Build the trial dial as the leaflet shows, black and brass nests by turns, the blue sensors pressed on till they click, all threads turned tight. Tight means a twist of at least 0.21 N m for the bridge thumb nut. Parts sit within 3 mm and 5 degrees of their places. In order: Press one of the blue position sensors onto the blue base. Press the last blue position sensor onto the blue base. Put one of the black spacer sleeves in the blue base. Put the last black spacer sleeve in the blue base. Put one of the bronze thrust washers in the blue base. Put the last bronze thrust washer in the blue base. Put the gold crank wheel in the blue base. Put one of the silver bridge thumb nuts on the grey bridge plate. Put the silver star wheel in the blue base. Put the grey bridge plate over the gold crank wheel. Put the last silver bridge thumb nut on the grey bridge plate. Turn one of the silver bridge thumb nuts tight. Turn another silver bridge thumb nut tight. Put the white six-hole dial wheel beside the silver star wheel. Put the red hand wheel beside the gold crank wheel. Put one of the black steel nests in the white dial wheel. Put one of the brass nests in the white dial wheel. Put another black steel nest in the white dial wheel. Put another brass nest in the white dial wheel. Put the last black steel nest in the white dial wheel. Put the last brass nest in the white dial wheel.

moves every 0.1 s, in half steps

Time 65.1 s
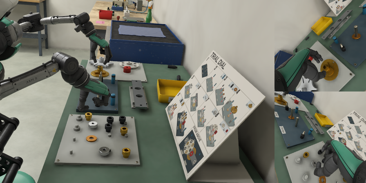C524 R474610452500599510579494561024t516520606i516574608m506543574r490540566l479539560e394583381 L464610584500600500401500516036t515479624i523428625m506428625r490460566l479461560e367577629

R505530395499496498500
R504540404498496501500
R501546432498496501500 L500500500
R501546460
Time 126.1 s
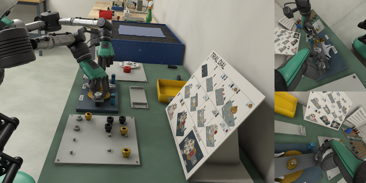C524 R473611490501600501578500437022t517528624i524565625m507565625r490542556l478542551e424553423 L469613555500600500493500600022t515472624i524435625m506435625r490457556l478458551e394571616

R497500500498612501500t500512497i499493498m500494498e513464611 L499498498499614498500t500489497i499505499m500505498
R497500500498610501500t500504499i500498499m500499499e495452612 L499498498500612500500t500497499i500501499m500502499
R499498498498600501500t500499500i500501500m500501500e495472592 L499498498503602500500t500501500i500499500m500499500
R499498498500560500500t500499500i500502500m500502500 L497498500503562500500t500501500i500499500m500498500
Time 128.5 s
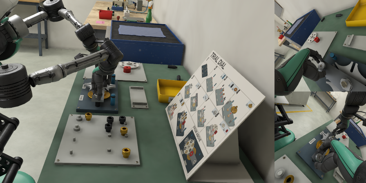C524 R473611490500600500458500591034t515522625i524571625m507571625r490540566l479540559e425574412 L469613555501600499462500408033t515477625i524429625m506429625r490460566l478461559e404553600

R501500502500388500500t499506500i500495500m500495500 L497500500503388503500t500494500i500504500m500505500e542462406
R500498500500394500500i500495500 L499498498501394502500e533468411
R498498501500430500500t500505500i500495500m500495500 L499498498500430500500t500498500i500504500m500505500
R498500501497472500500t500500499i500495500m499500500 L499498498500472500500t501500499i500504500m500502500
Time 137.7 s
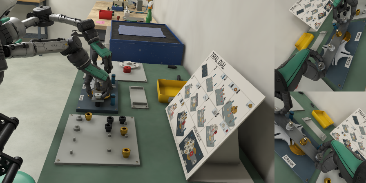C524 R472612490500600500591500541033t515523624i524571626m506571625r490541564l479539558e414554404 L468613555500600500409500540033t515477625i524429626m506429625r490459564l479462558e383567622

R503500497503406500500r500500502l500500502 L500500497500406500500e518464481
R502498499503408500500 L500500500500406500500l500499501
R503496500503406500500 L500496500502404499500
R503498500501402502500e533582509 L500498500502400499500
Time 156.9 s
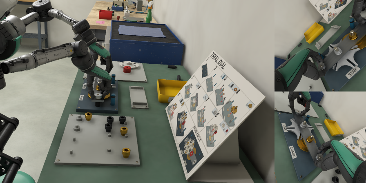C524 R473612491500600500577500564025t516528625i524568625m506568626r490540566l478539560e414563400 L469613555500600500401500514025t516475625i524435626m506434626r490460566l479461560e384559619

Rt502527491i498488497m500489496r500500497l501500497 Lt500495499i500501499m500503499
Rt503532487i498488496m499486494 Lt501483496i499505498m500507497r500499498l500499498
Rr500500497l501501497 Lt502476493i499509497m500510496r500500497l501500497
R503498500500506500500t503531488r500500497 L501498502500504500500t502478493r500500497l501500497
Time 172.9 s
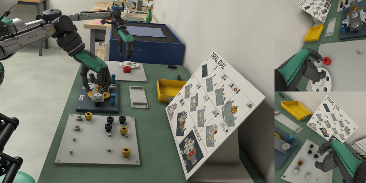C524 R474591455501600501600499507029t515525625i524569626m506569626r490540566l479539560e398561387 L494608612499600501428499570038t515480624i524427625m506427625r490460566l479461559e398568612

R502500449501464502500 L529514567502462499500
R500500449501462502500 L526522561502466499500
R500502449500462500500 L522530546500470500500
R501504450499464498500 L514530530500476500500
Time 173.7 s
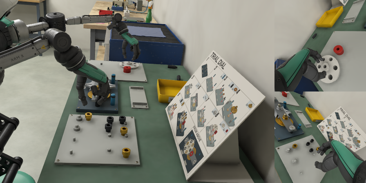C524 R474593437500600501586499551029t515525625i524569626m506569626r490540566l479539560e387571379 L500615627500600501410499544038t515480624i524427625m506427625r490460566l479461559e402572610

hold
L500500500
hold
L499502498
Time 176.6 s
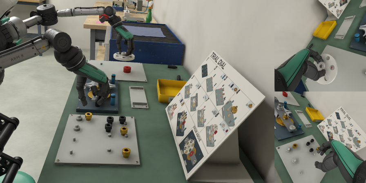C524 R474593437500600501586500551029t515525625i524569626m506569626r490540566l479539560e387570379 L492602603500600502410499543025t515474624i523434625m506433625r490458556l478458551e388563618

L467488398e483482504
L467492398e490484500
R500498500 L468494400e493484498
L466498401e502484493
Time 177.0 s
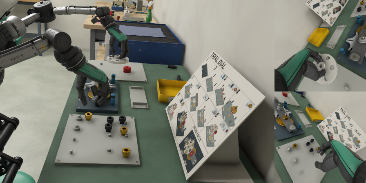C524 R474593437500600501586500551029t515525625i524569626m506569626r490540566l479539560e387570379 L486600581500600501410499543025t515474624i523434625m506433625r490458556l478458551e385560619

L468498400e505482491
L468500400e511480486
L467498398500498500500e516474479
L465500400
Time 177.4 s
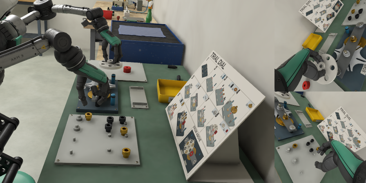C524 R474593437500600501586500551029t515525625i524569626m506569626r490540566l479539560e387571379 L478600557500600501410499543025t515474624i523434625m506433625r490458556l478458551e387555616

L468500400
L469502404
L474504421e522474470
L481506441
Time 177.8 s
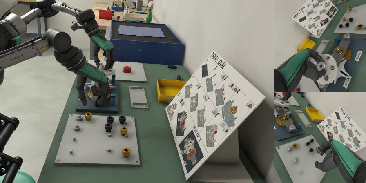C524 R474593437500600501586500551029t515525625i524569626m506569626r490540566l479539560e387571379 L471600537500600501410499543025t515474624i523434625m506433625r490458556l478458551e392550610

L488504469
hold
L500498500
hold
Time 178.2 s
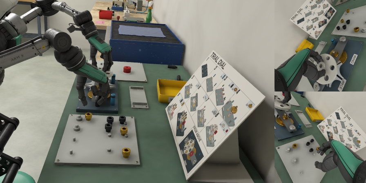C524 R474593437500600501586500551029t515525625i524569626m506569626r490540566l479539560e387571379 L470601533500600501409499543025t515474624i523434625m506433625r490458556l478458551e393549608

hold
hold
L500502503500496503500
L500506503500494503500
L500512500500494503500
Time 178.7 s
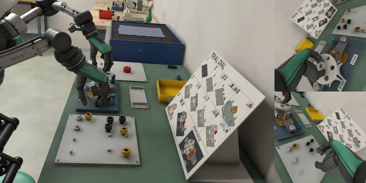C524 R474593437500600501586500551029t515525625i524569626m506569626r490540566l479539560e387571379 L470602533498600501409498540025t515474624i523434625m506433625r490458556l478458551e393549608

L500514500
L498510501500500500500
hold
hold
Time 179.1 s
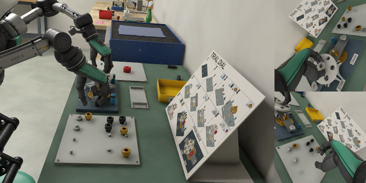C524 R474593437500600501586500551029t515525625i524569626m506569626r490540566l479539560e387571379 L470604533498600501408498540025t515474624i523434625m506433625r490458556l478458551e394549608

hold
L500506500
L500516500
L500518500
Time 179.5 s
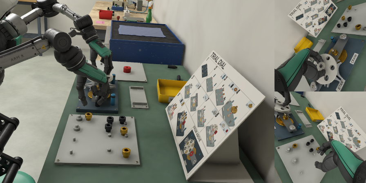C524 R474593437500600501586500551029t515525625i524569626m506569626r490540566l479539560e387571379 L470606533498600501408498540025t515474624i523434625m506433625r490458556l478458551e394550608

L500512500
hold
L499500498
hold
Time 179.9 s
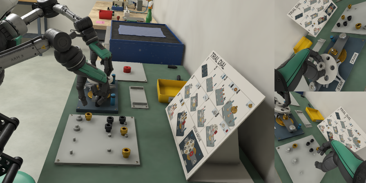C524 R474593437500600501586500551029t515525625i524569626m506569626r490540566l479539560e387571379 L470608533498600501408498540025t515474624i523434625m506433625r490458556l478458551e395551608

hold
L498508501t502482495i499509498m499508497r500499500
L498514501t501494499i500503499m500503499
L500512500t500501500i500499500m500499500r500501500
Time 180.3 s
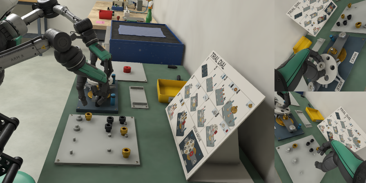C524 R474593437500600501586500551029t515525625i524569626m506569626r490540566l479539560e387571379 L470610533498600501408498540027t516475624i524433625m506433625r490457556l478458551e395551608

Lt500501500i500499500r500501500
Lt500501500i500498500m500498500
L498496501t500502500i500497500m500498500
L501480507t500503500i500497500m500497500e493492501
L508464519500498500500t500502500i500497500e487488503
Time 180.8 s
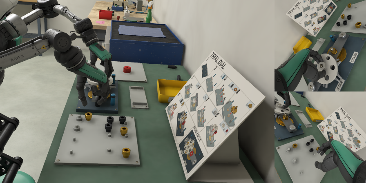C524 R474593437500600501586500551029t515525625i524569626m506569626r490540566l479539560e387571379 L470609533498600501408498540032t515477624i524431625m506430625r490458556l478458551e394551608

L520466550500494500500t500507500i500492500m500493500r500502503l500500503e481500515
L531480583500490500500r500501506l500501504e477514526
L538490601499490498500m500495500r500501505l501502506e477522529
L540498604500490500500e480526526
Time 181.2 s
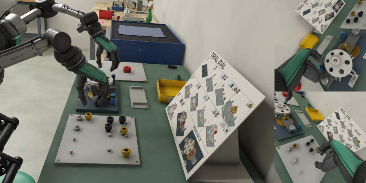C524 R474593437500600501586499551029t515525625i524569626m506569626r490540566l479539560e387570379 L476603549498600500406498534046t515484624i524423625m506423625r490460561l478460556e390553613

L541500601502490499500r500500502l500500502e485522520
L539502599502490499500r500500502l500500502e487518516
L541502601502490499500r500500502e492516512
L539506602502490499500r500500502e499518508
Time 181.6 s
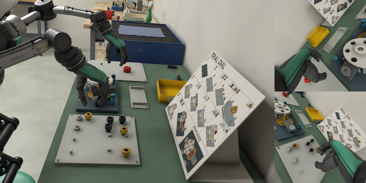C524 R474593437500600501586499551029t515525625i524569626m506569626r490540566l479539560e387571379 L485604570498600501404498527048t515485624i524422625m506422625r490460564l478460559e387557616

L541508601500488497500r500500502e502516506
L539514599500488497500l501501501e505516503
L538522598500490500500e510516500
L536530592500490500500
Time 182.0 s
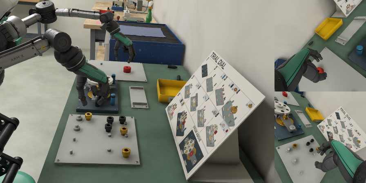C524 R474593437500600501586500551029t515525625i524569626m506569626r490540566l479539560e387571379 L493608592499600500402499519048t515485624i524422625m506422625r490460566l479461560e388561617

L529536567502492499500
L516540539502494499500
L507524518
hold
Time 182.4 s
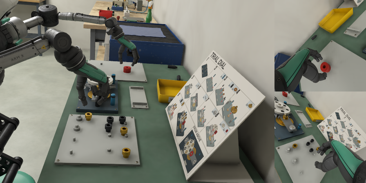C524 R474593437500600501586500551029t515525625i524569626m506569626r490540566l479539560e387571379 L497615602499600500401499515048t515485624i524422625m506422625r490460566l479461560e391564617

hold
hold
L499500498
hold
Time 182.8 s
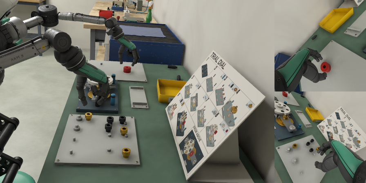C524 R474593437500600501586500551029t515525625i524569626m506569626r490540566l479539560e387571379 L498615602499600501401499515048t515485624i524422625m506422625r490460566l479461560e391564617

L500508500
L500520500
L502530499500500497500t500495500i500505500m500505500
L502528499
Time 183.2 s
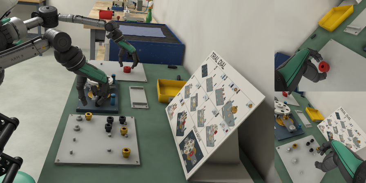C524 R474593437500600501586499551029t515525625i524569626m506569626r490540566l479539560e387571379 L498619602500600501401500515045t515484624i524423625m506423625r490460566l479461560e391566617

L499518498t500495500i500505500m500505500
L499508498t500496500i500505500m500505500
Lt500496500i500505500
Lt500501500i500505500m500499500
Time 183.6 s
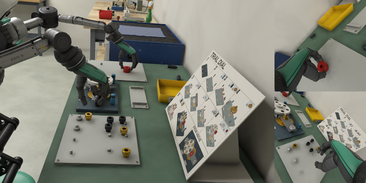C524 R474593437500600501586499551029t515525625i524569626m506569626r490540566l479539560e387571379 L498621602500600501401500515035t515480625i524430626m506429625r490460566l479461560e390567618

Lt500491498i499503499m500503499r500500499l500500499
Lt501481496i499507498m500507498r500500497l500500497
Lm500508498l501500497
Lr500500497
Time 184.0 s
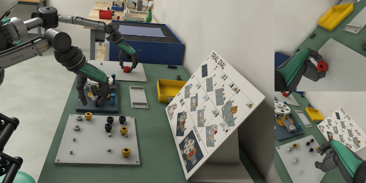C524 R474593437500600501586500551029t515525625i524569626m506569626r490540566l479539560e387571379 L498621602500600501401500515033t515477624i524430625m506429625r490460563l479461557e390567618

Lt502483496i499509498m500509498r500500497l501499497
Lt502482496
Lm500509497r500500497l500500498
L500492500t502481495i498510498r500499497l500500498
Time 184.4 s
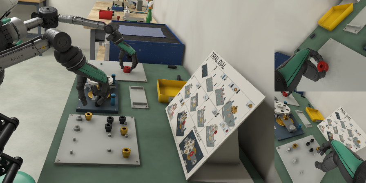C524 R474593437500600501586499551029t515525625i524569626m506569626r490540566l479539560e387571379 L498621602500600501401500515033t515478624i524430625m506430625r490460560l479460555e390567618

L499480498500498500500t502480495m499510497l500500498
L497460487500492500500r500499498l500499498e496478495
L490440469500486500500t502479495r500499498e492464493
L483432444500482500500t503478494i499511497m500510496l500499499
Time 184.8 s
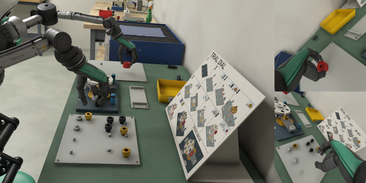C524 R474593437500600501586500551029t515525625i524569626m506569626r490540566l479539560e387571379 L497612598500600501400500508033t515477624i523430626m505430625r490459557l479460552e390563617

L475442422500480500500t503476493i499512497m500511496r500499499l500499499
L473454406501480502500r499499499
L469468399501478502500t502476493r499499499l500499499
L470476396500478500500r500499499
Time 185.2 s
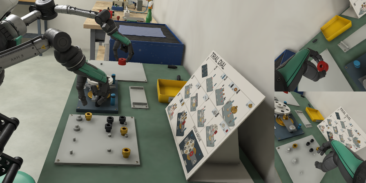C524 R474593437500600501586500551029t515525625i524569626m506569626r490540566l479539560e387571379 L491603577500600501400500492032t516477624i524430625m506430625r490458556l478458551e389555614

L468480394498478501500
L468486394498478501500
L468490394500478500500
L470494393500478500500
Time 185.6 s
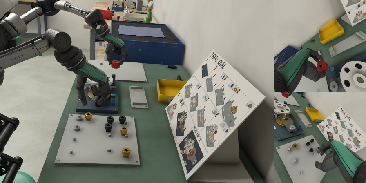C524 R474593437500600501586500551029t515525625i524569626m506569626r490540566l479539560e387571379 L484600555500600501403501476032t516477624i524430625m506430625r490457556l478458551e394548607

L470494393500478500500
L470498396498478501500e537464429
L468500394498478501500
L470500393500478500500
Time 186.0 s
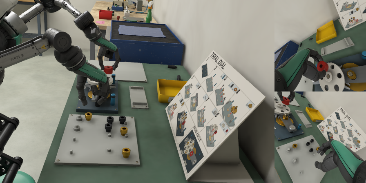C524 R474593437500600501586500551029t515525625i524569626m506569626r490540566l479539560e387570379 L477600532500600501408500461032t516477624i524430625m506430625r490457556l478458551e402541592

L471502395500478500500
L474504408500480500500e527484416
L479506427500486500500e517488429
L485506453498490501500
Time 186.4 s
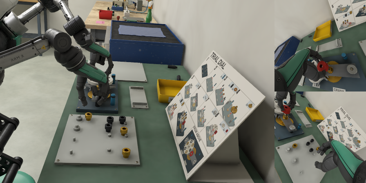C524 R475593436500600501586500551029t515525625i524569626m506569626r490540566l479539560e387571379 L473601515500600501413501450032t516477624i524430625m506430625r490457556l478458551e408538575

L492504481498496501500
hold
L500498503
hold
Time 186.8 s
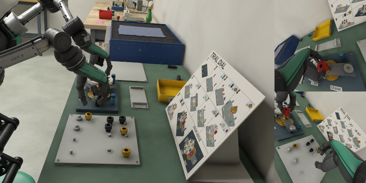C524 R474593437500600501586499551029t515525625i524569626m506569626r490540566l479539560e387571379 L472601512500600501414500448032t516477624i524430625m506430625r490457556l478458551e408538573

hold
L498502501
L498506501
L498512501
L498514501t501476493i498513496
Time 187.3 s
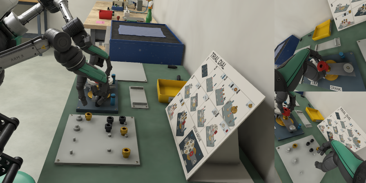C524 R474593437500600501586499551029t515525625i524569626m506569626r490540566l479539560e387571379 L472602512500600501414500448032t516477624i524430625m506430625r490457556l478458551e409538573

L498510501
hold
hold
hold
L500508500
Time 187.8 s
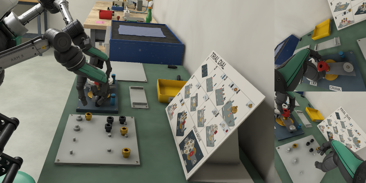C524 R474593437500600501586499551029t515525625i524569626m506569626r490540566l479539560e387571379 L472604512500600501414500448032t515477624i524431625m506430625r490457556l478458551e409539573

L500516500
L500518500
L500512500
hold
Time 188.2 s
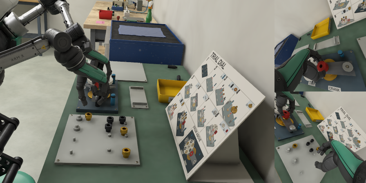C524 R474593437500600501586500551029t515525625i524569626m506569626r490540566l479539560e387571379 L472607512500600501414500448032t515477624i524431625m506430625r490457556l478458551e410540573

L498504501
hold
hold
L500502497500506500500
L500500497500514500500
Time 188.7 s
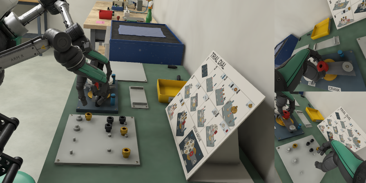C524 R474593437500600501586499551029t515525625i524569626m506569626r490540566l479539560e387571379 L472607512500600501414500450032t514477624i524431625m505430625r490457556l478458551e410540573

L500502500500518500500
L500502503500518500500
L498500504500518500500e491496518
L496502501500518500500
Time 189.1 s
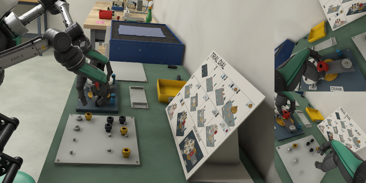C524 R474593437500600501586499551029t515525625i524569626m506569626r490540566l479539560e387571379 L472607513500600501408501462032t514477624i524431625m505430625r490457556l478458551e409540577

L496502498500518500500
L500502497500516500500
L500502497500510500500
L500504500
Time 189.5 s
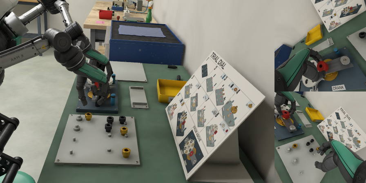C524 R474593437500600501586499551029t515525625i524569626m506569626r490540566l479539560e387571379 L472607512501600501404501472032t514477624i524431625m505430625r490457556l478458551e408540579

hold
L500504503
hold
hold
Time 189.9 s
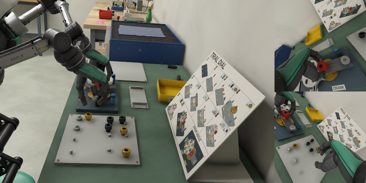C524 R474593436500600501586499551029t515525625i524569626m506569626r490540566l479539560e387571379 L472607512501600501404501472032t514477624i524431625m505430625r490457556l478458551e408541580

L501502502500508500500t504476493i498512497m501512496
L503500500500514500500
L500502503500518500500
L497502503500518500500
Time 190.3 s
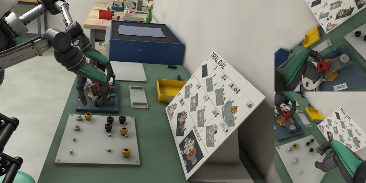C524 R474593437500600501586499551029t515525625i524569626m506569626r490540566l479539560e387571379 L472607513501600501402501482032t516477624i523430625m507430625r490457556l478458551e408541582

L497502500500518500500
L497502497500518500500
L500502497498518501500
L504502499498516501500
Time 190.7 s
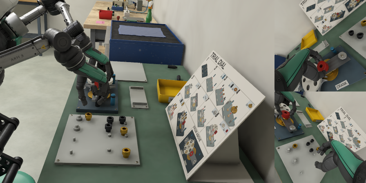C524 R474593437500600501586499551029t515525625i524569626m506569626r490540566l479539560e387571379 L472607513501600500400501495032t516477624i523430625m507430625r490457556l478458551e407543586

L502502499500510500500
L500504500
hold
hold
L498502501500508500500e497498505
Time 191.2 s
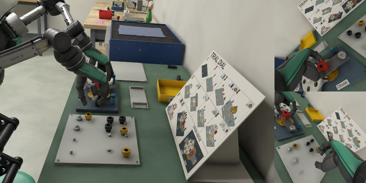C524 R474593437500600501586499551029t515525625i524569626m506569626r490540566l479539560e387571379 L472607513501600500400501498032t516477624i523430625m507430625r490457556l478458551e407544587

L498500501500514500500t501476493m499511496e494500512
L497500500500516500500
L499500498498518501500
L500500497500518500500
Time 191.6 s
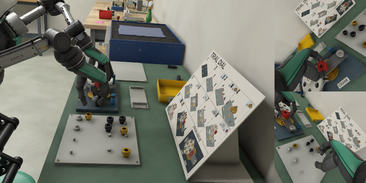C524 R474593437500600501586499551029t515525625i524569626m506569626r490540566l479539560e387570379 L472607513501600500400501508032t515477624i523430625m506430625r490457556l478458551e406544590

L503500497500518500500
L501500502500518500500
L501500504500516500500
L500502503500510500500
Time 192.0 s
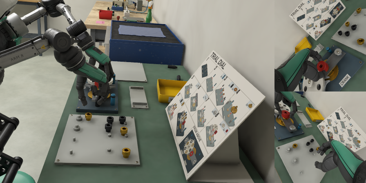C524 R474593437500600501586499551029t515525625i524569626m506569626r490540566l479539560e387570379 L472607513501600500403501522032t515477624i523430625m506430625r490457556l478458551e406547593

L500504500
L499504498
hold
hold
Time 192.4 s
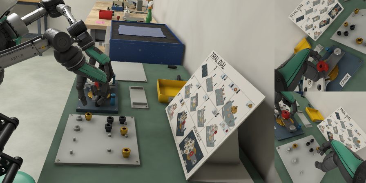C524 R474593437500600501586499551029t515525625i524569626m506569626r490540566l479539560e387570379 L472607513501600500403501524032t515477624i523431625m506430625r490457556l478458551e406547593

L497502500500506500500
L497500500500514500500
L499500498500518500500e496504508
L502500499498518501500
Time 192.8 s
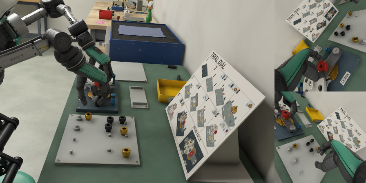C524 R474593437500600501586500551029t515525625i524569626m506569626r490540566l479539560e387570379 L472607513501600500405501532032t515477624i523431625m506430625r490457556l478458551e405548594

L503500500498518501500
L503500503500518500500
L500500503500516500500
L497500503500516500500
